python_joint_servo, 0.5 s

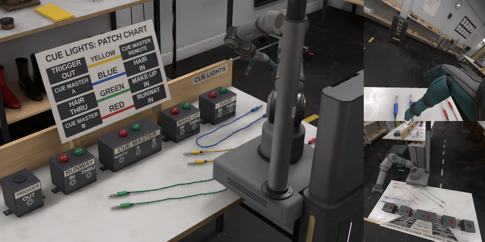R joints 56 38 41 95 109 -75 -37, 437 -309 179, 17 -19 -97, -59 -81 6, 81, tips 13 -10 103, 18 89 104, 3 90 105. Torso joints 578. Base. Camera -844 1182 1120, 65 -56 -51, -65 -76 0
arm.servo_j([0.971, 0.661, 0.710, 1.652, 1.898, -1.306, -0.647])
arm.gripper.move(0.081)
arm.move_thumb(0.013, -0.010, 0.103)
arm.move_index(0.018, 0.089, 0.104)
arm.move_middle(0.003, 0.090, 0.105)
torso.move(0.578)
base.move(0.000, 0.000, 0.000)

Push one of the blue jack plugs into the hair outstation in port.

arm.servo_j([1.097, 0.909, 0.826, 1.441, 2.270, -1.685, -0.175])
torso.move(0.577)
